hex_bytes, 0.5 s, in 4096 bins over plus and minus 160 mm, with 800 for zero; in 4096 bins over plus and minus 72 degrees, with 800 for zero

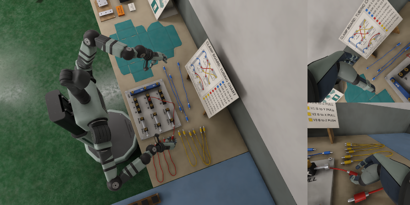R 64 1586 310, 25 70 67, 94 0 -34, 13, tips 12 21 104, 13 58 105, 6 37 62, -9 34 56. L -23 1259 705, 0 100 0, -94 0 -34, 81, tips 13 10 103, 18 -89 104, 3 -89 105, -11 -90 102. Base. Camera 2408, -4 94 34, 100 4 0

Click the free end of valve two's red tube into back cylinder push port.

7927FB881800800800E638098477F28067A87F98008008008008008007FF80A7FB800800800000800800800800800800800800800800800800800800800
